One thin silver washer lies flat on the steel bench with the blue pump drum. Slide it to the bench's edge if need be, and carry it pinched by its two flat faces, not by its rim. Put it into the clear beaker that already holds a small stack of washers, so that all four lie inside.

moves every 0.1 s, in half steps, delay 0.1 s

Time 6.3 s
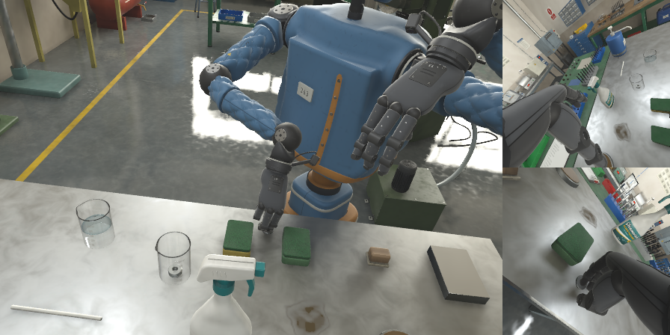C537 R525672429481597513490511401015t517531623i525563625m506563625r487540566e484613505 L560577374500600500577500564096t517513622i529394623m506393625r482393621e642574389

R472500548
R455500534e467502538
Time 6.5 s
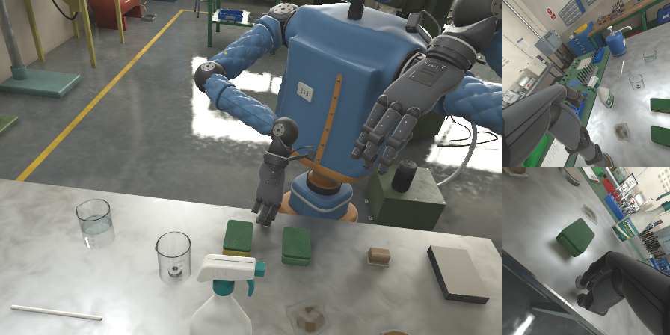C537 R523672433481597513490511401015t517531623i525563625m506563625r487540566e482613507 L560577374500600500577500564096t517513622i529394623m506393625r482393621e642574389

R441498525i500501500e467498538
R430498517e466492539
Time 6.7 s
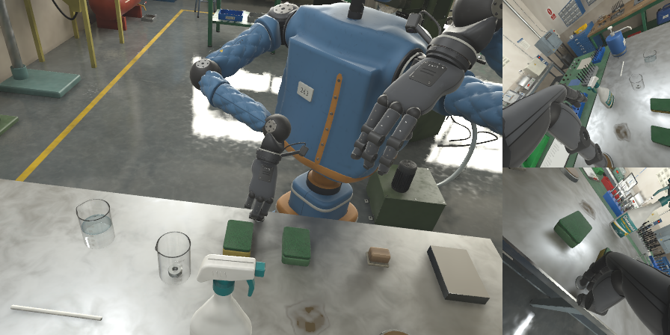C537 R518672436481597513490512401015t517531623i525562625m506563625r487540566e478613512 L560577374500600500577500564096t517513622i529394623m506393625r482393621e642574389

R421498511e466490539
R421498511
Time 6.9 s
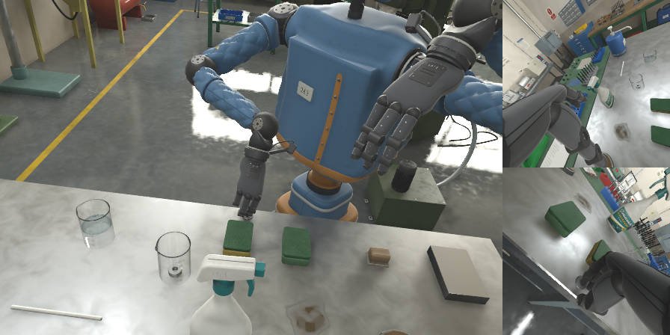C537 R510672437481597513490512401015t517531623i525563624m506563625r487540566e474612516 L560577374500600500577500564096t517513622i529394623m506393625r482393621e642574389

R426498515
R439498525
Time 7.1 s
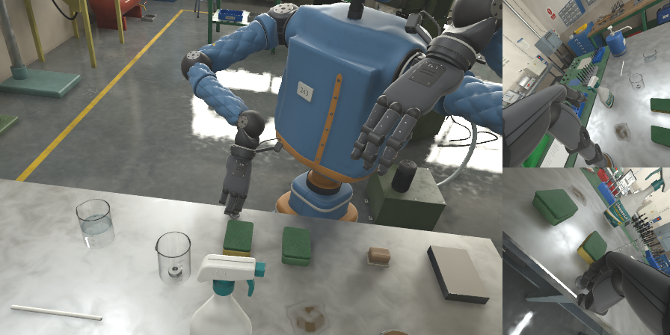C537 R501672439481597514490512401015t517531623i525563624m506563625r487540566e470611521 L560577374500600500577500564096t517513622i529394623m506393625r482393621e642574389

R454498531
R473498529
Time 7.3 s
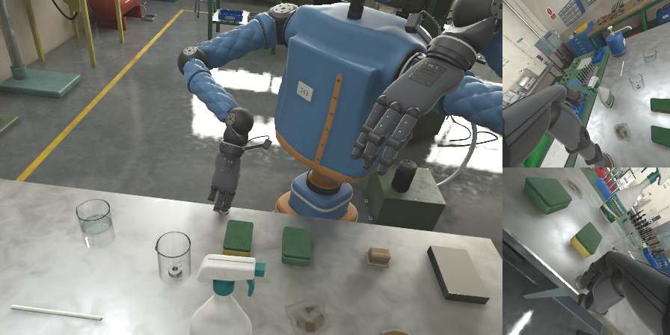C537 R494672442481597514490512401016t517531623i525563625m506563625r487540566e466609528 L560577374500600500577500564096t517513622i529394623m506393625r482393621e642574389

R487500523
R493500513
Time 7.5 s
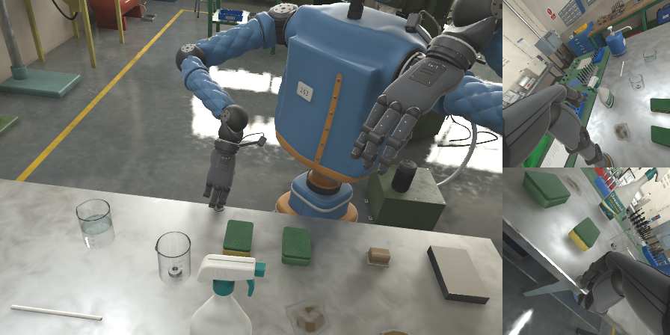C537 R492672444481597513490512401016t517531623i525563625m506563625r487540566e465609529 L560577374500600500577500564096t517513622i529394623m506393625r482393621e642574389

hold
R499500504
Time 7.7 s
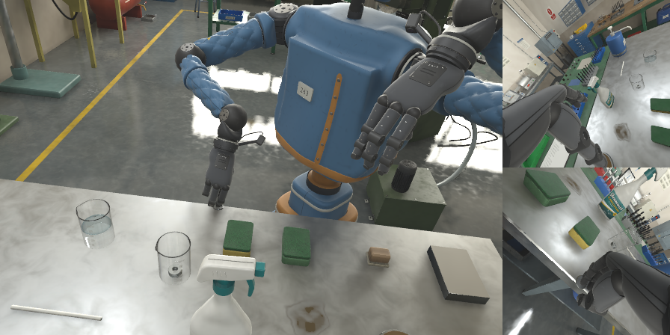C537 R492672445481597513490512401016t517531623i525563625m506563625r487540566e464609530 L560577374500600500577500564096t517513622i529394623m506393625r482393621e642574389

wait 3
R500498506
R500498508
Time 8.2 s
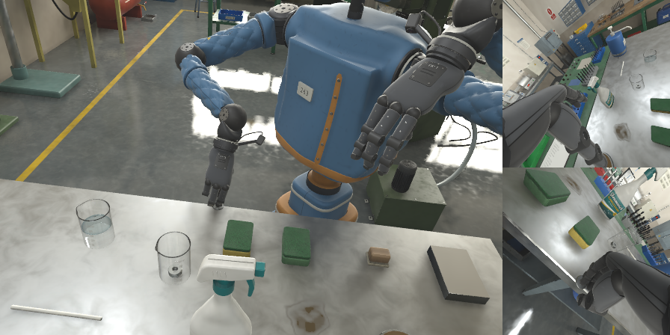C537 R492672445481597513490512401016t517531623i525563625m506563625r487540566e464609531 L560577374500600500577500564096t517513622i529394623m506393625r482393621e642574389

hold
Ri500499500
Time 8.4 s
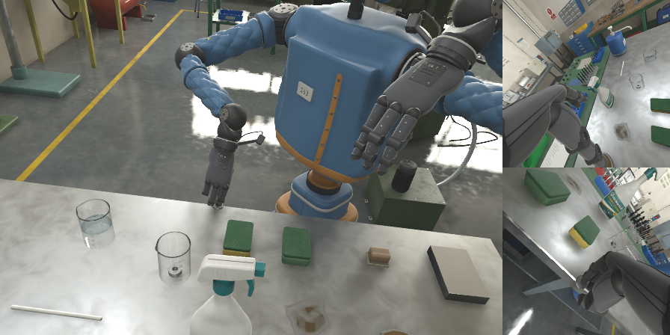C537 R492672446481597514490512401016t517531623i525563625m506563625r487540566e464609531 L560577374500600500577500564096t517513622i529394623m506393625r482393621e642574389

hold
hold
hold
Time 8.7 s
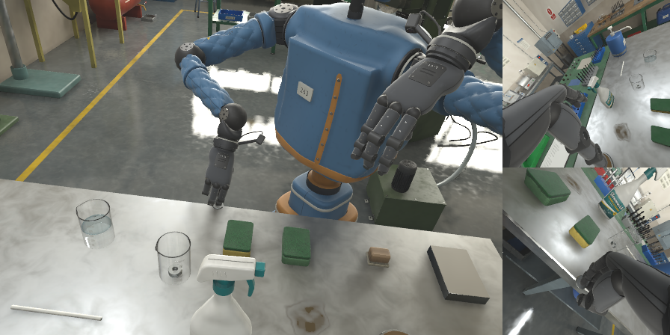C537 R492672446481597514490512401015t517531623i525563625m506563625r487540566e464609531 L560577374500600500577500564096t517513622i529394623m506393625r482393621e642574389

hold
R500496503
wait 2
R501494501
R501492499
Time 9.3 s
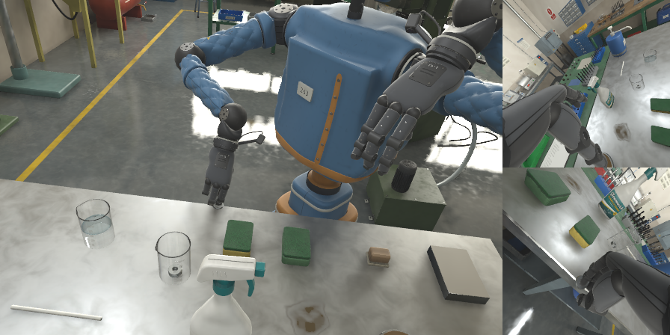C537 R492672446481597514490512401015t517531623i525563625m506563625r487540566e464609531 L560577374500600500577500564096t517513622i529394623m506393625r482393621e642574389

R501488499
R500486500t500496500i500504500m500504500
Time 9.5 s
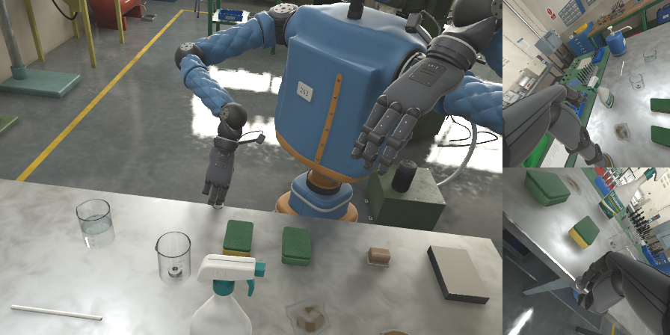C537 R492671446481597514490512401015t517531623i525563625m506563625r487540566e464608531 L560577374500600500577500564096t517513622i529394623m506393625r482393621e642574389

R500490503492498500500
R499494507483498498500
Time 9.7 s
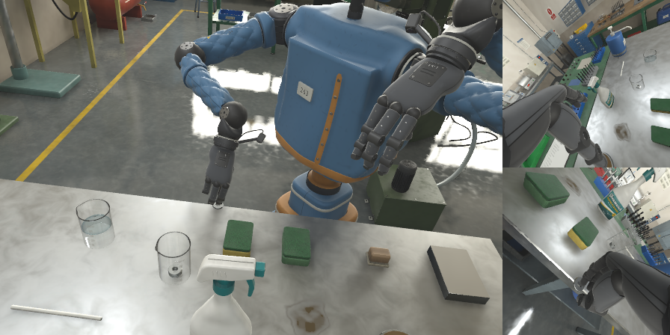C537 R492670445481597514490512401017t517530623i525563625m506563625r487540566e464608530 L560577374500600500577500564096t517513622i529394623m506393625r482393621e642574389

R500500511474498495500
R501500514466498496500
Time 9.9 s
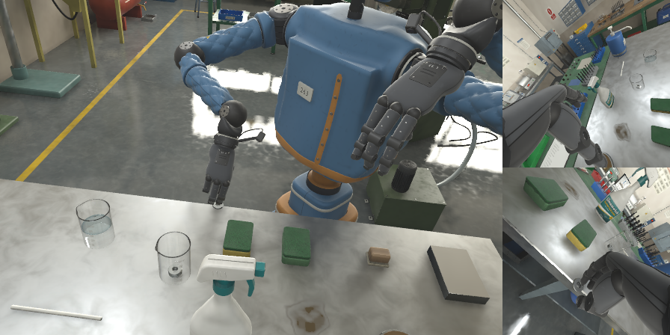C537 R492669445481598508491506401022t517527623i525566625m506566625r487540566e463609534 L560577374500600500577500564096t517513622i529394623m506393625r482393621e642574389

R505504515463496496500
R506504514466496496500e504548564
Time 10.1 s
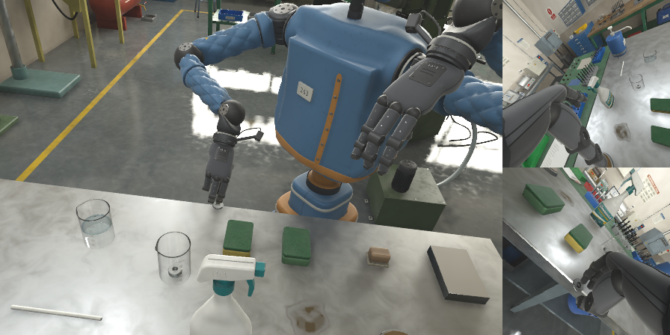C537 R492670446483598495492493401023t517527623i525566625m506567625r487540566e462612540 L560577374500600500577500564096t517513622i529394623m506393625r482393621e642574389

R506504508474498495500e516558553
R502502504483498498500e524564542
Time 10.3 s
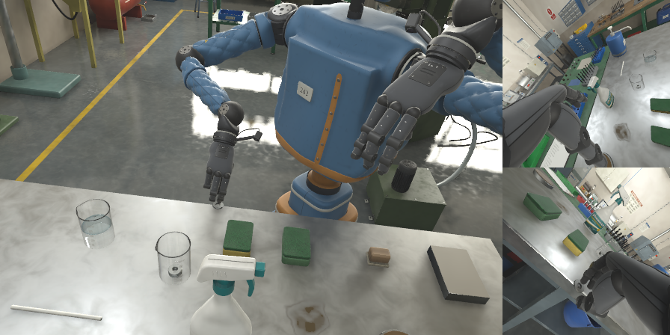C537 R493670447485597482493480402023t517527623i525566625m506567625r487540566e462617547 L560577374500600500577500564096t517513622i529394623m506393625r482393621e642574389

R507500498487498499500e542582534
R510498498490498499500e571608536
